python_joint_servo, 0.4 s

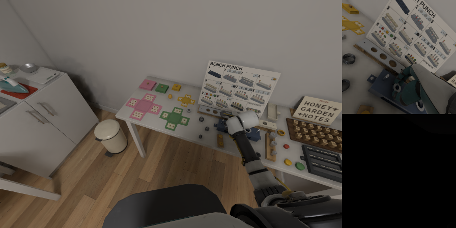R joints 4 28 92 8 -62 35, 471 -448 855, 4 0 -100, 87 -50 3, 19, tips 15 29 124, 24 62 126, 6 63 125, -11 43 56, -22 42 51. Torso joints 419. Base. Camera 69 -18 1517, 63 -10 -77, -17 -99 0
arm.servo_j([0.076, 0.495, 1.603, 0.139, -1.080, 0.614])
arm.gripper.move(0.019)
arm.move_thumb(0.015, 0.029, 0.124)
arm.move_index(0.024, 0.062, 0.126)
arm.move_middle(0.006, 0.063, 0.125)
arm.move_ring(-0.011, 0.043, 0.056)
arm.move_little(-0.022, 0.042, 0.051)
torso.move(0.419)
base.move(0.000, 0.000, 0.000)

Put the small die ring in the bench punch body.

arm.servo_j([0.079, 0.491, 1.595, 0.137, -1.076, 0.612])
arm.gripper.move(0.004)
arm.move_thumb(0.017, 0.044, 0.120)
arm.move_index(0.022, 0.053, 0.123)
arm.move_middle(0.006, 0.058, 0.123)
arm.move_ring(-0.011, 0.043, 0.055)
